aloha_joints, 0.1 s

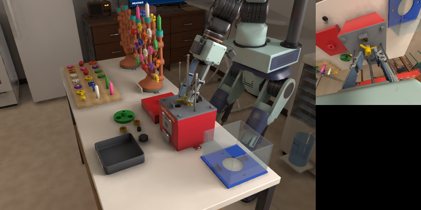R joints -36 24 -11 114 -27 23 60, 540 178 171, 44 -6 -90, 16 99 1, 38. Torso joints 308. Base. Camera 1033 771 578, -46 -73 -51, -84 55 -3
[-0.637, 0.417, -0.199, 1.998, -0.477, 0.395, 1.045, 0.28, 0.308, 0.000, 0.000, 0.000]

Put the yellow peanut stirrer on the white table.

[-0.648, 0.418, -0.210, 1.999, -0.487, 0.393, 1.056, 0.07, 0.308, 0.000, 0.000, 0.000]
